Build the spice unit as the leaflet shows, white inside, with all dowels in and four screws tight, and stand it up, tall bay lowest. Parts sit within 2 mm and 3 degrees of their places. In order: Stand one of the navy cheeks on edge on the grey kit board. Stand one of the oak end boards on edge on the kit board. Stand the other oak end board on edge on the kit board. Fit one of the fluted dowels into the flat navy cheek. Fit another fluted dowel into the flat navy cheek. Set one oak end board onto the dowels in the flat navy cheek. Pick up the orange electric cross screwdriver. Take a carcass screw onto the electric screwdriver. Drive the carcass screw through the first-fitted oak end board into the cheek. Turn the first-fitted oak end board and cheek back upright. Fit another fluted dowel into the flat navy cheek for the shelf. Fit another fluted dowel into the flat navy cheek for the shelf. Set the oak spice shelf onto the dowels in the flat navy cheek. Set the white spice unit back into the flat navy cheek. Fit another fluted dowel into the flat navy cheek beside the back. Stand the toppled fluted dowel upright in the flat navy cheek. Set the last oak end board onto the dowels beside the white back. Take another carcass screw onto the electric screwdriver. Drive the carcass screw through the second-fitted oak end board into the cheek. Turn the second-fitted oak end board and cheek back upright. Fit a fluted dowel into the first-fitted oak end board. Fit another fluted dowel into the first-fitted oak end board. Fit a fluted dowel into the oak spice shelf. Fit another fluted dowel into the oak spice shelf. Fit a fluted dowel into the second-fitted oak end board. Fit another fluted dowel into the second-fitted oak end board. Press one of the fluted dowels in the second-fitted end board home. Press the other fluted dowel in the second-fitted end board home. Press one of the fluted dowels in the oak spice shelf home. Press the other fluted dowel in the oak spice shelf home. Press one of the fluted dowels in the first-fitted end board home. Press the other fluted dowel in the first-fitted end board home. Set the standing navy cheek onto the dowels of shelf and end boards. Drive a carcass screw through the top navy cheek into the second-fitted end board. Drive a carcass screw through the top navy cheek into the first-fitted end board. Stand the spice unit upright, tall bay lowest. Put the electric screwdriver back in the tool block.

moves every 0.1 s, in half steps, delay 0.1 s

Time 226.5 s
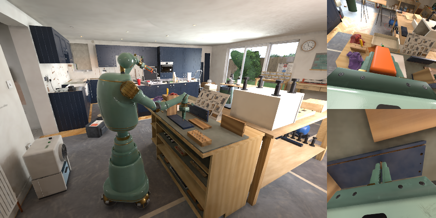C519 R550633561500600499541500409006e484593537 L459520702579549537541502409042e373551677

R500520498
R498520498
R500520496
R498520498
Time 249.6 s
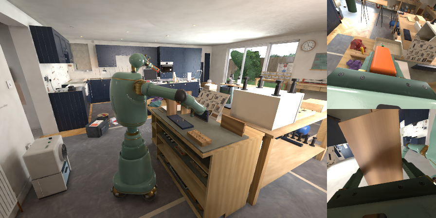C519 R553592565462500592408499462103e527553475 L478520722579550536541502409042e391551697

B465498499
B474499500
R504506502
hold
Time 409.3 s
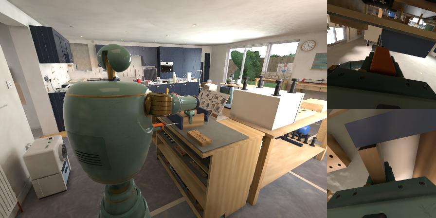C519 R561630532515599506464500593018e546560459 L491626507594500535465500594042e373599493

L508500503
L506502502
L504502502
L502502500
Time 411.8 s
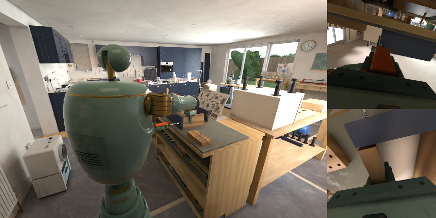C519 R561630532515599506464500593018e546560459 L500626510594500535465500594042e381599493

L496498498
hold
hold
hold
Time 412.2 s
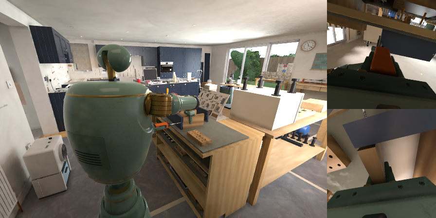C519 R561630532515599505464500593018e546560459 L500626510594500535465500594042e381599493

hold
hold
L500500500
L506500500
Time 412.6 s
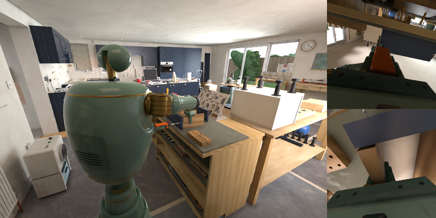C519 R561630532515599505465500593018e546560459 L500626510594500535465500594042e381599493

L510502501
L514500503
L514500503
L514498505
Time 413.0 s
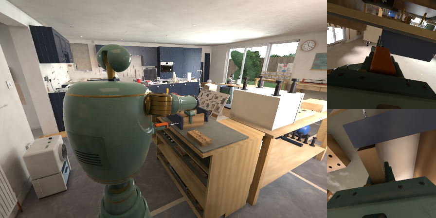C519 R562630532515599506464500593018e546560459 L500626510594500535465500594042e382599493

L514498505
L516498505
R490500497
L516498505
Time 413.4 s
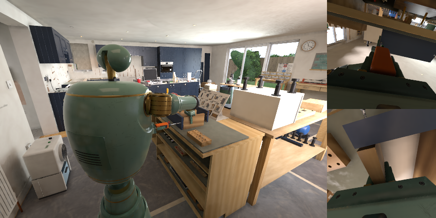C519 R562630532515599506464500593018e546560459 L501626510594500534466500594042e383599493

hold
hold
L516498507
hold
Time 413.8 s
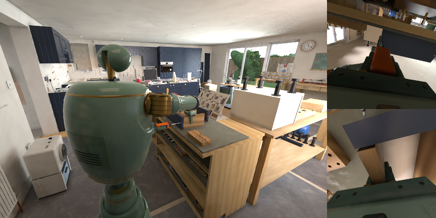C519 R562630532515599506464500593018e546560459 L501626510594499534466500594042e383599493

hold
L516498505
hold
L516498507
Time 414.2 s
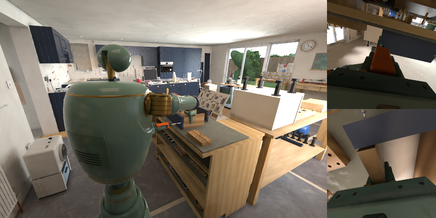C519 R562630532515599506464500593018e546560459 L502626511594500534466500594042e383599493

hold
L516498507
hold
L516498507502498500500
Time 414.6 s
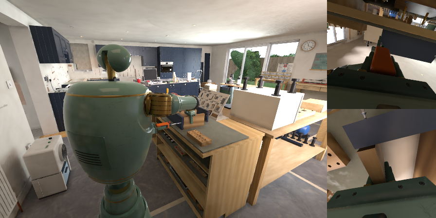C519 R562630532515599506464500593018e546560459 L502626511594500534466500594042e384599493

hold
hold
L516498505
hold
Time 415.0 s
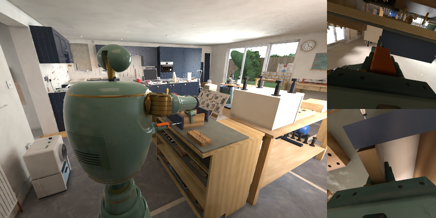C519 R562630532515599506464500593018e546560459 L503626511594500534466501594042e384599493

L516498507
L516498507
hold
L516498507
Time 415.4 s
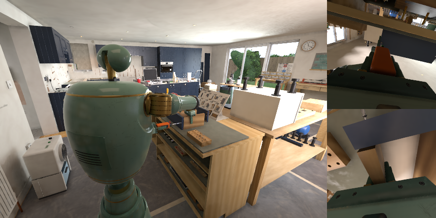C519 R563630532515599506464500593018e546561459 L503626511594499534466501594042e385599493

L516498507
hold
L516498507
hold
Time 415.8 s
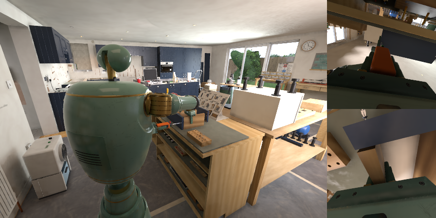C519 R563630532515599506464500593018e546561459 L503626511594499534466501594042e385599493

L516498507
hold
hold
L516498507
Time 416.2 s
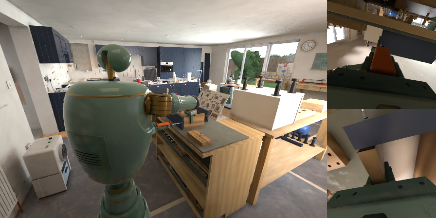C519 R563630532515599506464500593018e546561459 L504626511594499534466501594042e385599493

hold
L516498507
hold
L516498507
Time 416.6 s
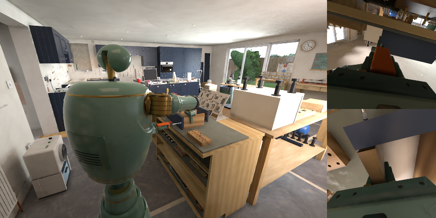C519 R563630532515599506464500593018e546561459 L504626511594499534466501594042e385599493

hold
L516498507
hold
L516498507
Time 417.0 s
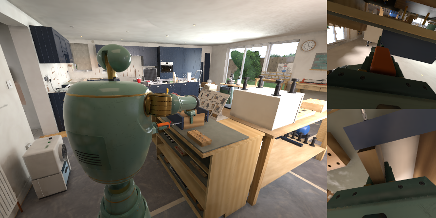C519 R563630532515599506464500593018e546561459 L504626511594499534466501594042e386599493

hold
L516498507
hold
L516498507
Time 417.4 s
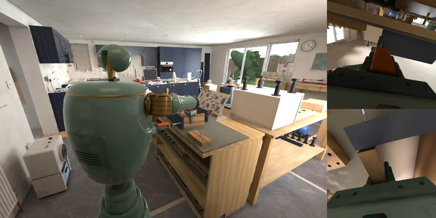C519 R563630532515599506464500593018e546561459 L504626511594499534466501594042e386599493

hold
L516498507
L516498507
hold
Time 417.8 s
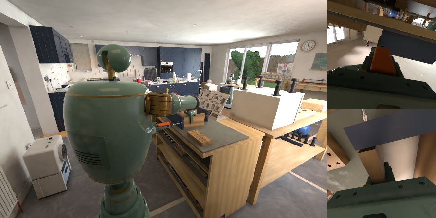C519 R563630532515599506463500593018e546561459 L505626512594499534466501594042e386599493

L516498507
hold
L516498507
hold
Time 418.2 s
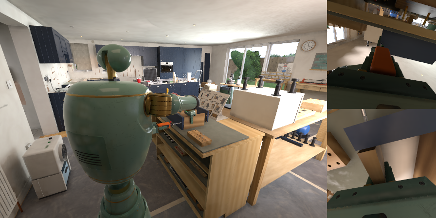C519 R563630532515599506463500593018e546561459 L505626512594499534466501594042e387599493

L516498507
hold
L518498507
hold
